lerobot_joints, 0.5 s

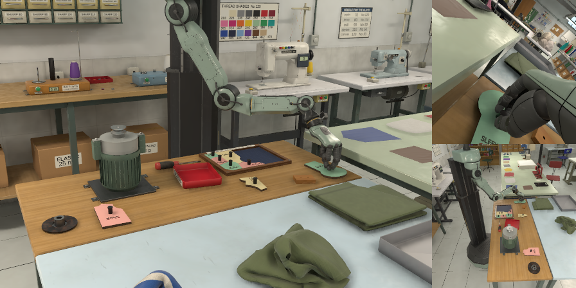R joints -86 26 70 -28 -65 45, 200 666 33, 4 5 -100, 70 71 7, 5, tips 19 42 149, 31 66 150, 8 66 150, -13 49 73. Torso joints 691. Base. Camera 1929 602 679, -92 -22 -32, -24 97 2
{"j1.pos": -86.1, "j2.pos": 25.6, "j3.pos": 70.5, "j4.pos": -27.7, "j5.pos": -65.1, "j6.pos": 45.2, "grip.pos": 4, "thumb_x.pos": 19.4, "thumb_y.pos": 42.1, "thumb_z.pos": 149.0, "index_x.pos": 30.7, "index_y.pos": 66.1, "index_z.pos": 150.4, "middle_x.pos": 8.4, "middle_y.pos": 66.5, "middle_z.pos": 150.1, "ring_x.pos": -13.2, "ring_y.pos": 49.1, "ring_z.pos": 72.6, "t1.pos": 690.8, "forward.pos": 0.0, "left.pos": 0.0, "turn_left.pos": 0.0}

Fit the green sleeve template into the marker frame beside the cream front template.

{"j1.pos": -86.7, "j2.pos": 20.2, "j3.pos": 87.8, "j4.pos": -26.6, "j5.pos": -76.2, "j6.pos": 40.4, "grip.pos": 0, "thumb_x.pos": 20.5, "thumb_y.pos": 47.6, "thumb_z.pos": 147.3, "index_x.pos": 29.9, "index_y.pos": 62.7, "index_z.pos": 149.4, "middle_x.pos": 7.5, "middle_y.pos": 64.1, "middle_z.pos": 149.4, "ring_x.pos": -14.0, "ring_y.pos": 49.8, "ring_z.pos": 71.3, "t1.pos": 690.8, "forward.pos": 0.0, "left.pos": 0.0, "turn_left.pos": 0.0}
